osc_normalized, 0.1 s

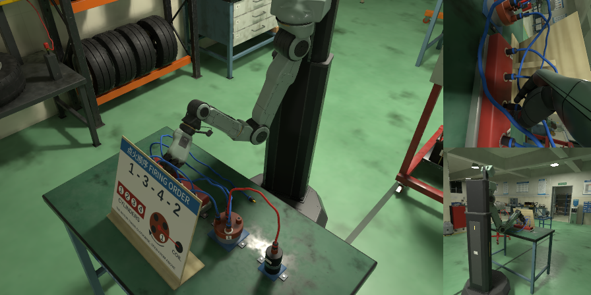R 600 -297 908, 29 -57 -77, 89 46 0, 10, tips 20 35 149, 21 77 150, 8 53 90, -13 48 79. Base. Camera 1470 389 1920, -68 -35 -64, -45 90 -1

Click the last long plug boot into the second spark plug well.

[0.000, 0.000, 0.000, 0.018, 0.012, -0.012, 0.89, -0.006, -0.030, 0.006, -0.006, 0.031, 0.013, -0.001, -0.007, 0.003, 0.000, -0.002, 0.007, 0.000, 0.000, 0.000]
